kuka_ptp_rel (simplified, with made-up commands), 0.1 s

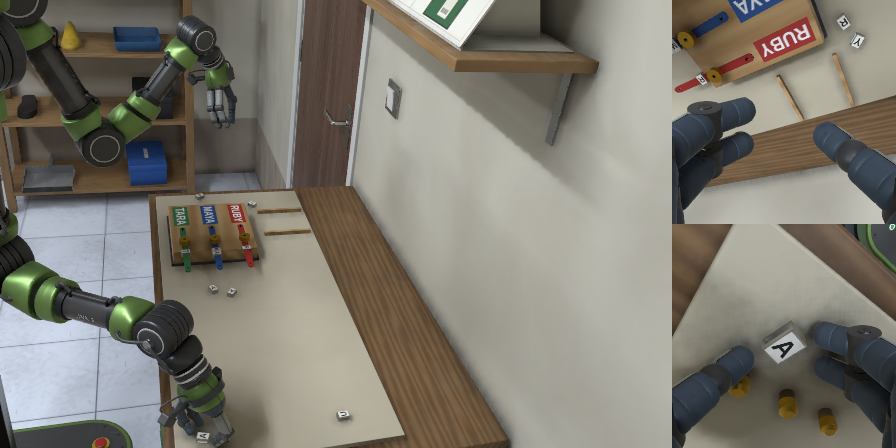R joints 36 -11 105 -2 -57 -164, 397 -431 30, 7 12 -99, -66 75 4, 35, tips 0 -27 145, 12 26 146, -12 25 147. L joints 17 16 124 -12 -105 -140, 532 344 309, 18 -23 -96, 53 84 -11, 35, tips 0 27 145, 12 -25 147, -12 -26 146. Torso joints 759. Base. Camera 320 -1244 957, 28 82 -51, 96 -27 10

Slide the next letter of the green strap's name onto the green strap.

R: PTP_REL {A1 0.14, A2 -0.02, A3 -0.06, A4 0.10, A5 0.09, A6 -0.16}
R: GRIP(18.4)
R: SET_thumb({thumb_x 0.0, thumb_y 2.9, thumb_z 0.0})
R: SET_index({index_x 0.0, index_y -3.0, index_z 0.0})
L: GRIP(35.3)
